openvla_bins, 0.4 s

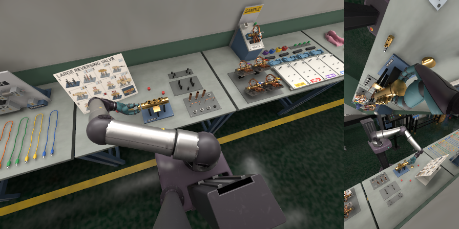R -223 -45 830, 95 -26 15, -2 46 89, 41, tips 14 16 124, 24 72 125, 6 72 125, -10 43 56, -22 42 50. Base. Camera 822, 0 -46 -89

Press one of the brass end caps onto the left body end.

137 127 130 129 130 128 68 128 128 128 128 128 128 128 128 128 128 128 128 128 128 128 128 128 128
